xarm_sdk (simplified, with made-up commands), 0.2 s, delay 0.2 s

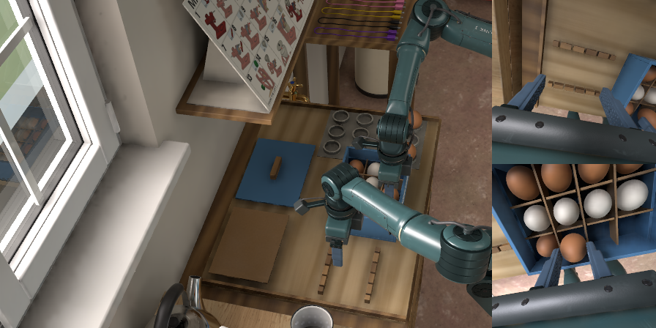R 424 -51 96, 0 0 -100, -20 -98 0, 40. L 539 144 140, 0 0 -100, -19 -98 0, 86. Base. Camera 513 1111 1428, 15 -68 -72, -99 -10 -11
right.set_servo_cartesian([423.7, -50.7, 95.9, -180.0, 0.1, -11.3])
right.set_gripper_position(306)
left.set_servo_cartesian([538.9, 143.6, 139.6, -179.8, 0.1, -11.0])
left.set_gripper_position(667)
base.move(0.0, 0.0, 0.0)

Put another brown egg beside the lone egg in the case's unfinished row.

right.set_servo_cartesian([423.6, -50.8, 68.2, -179.9, 0.0, -11.4])
right.set_gripper_position(288)
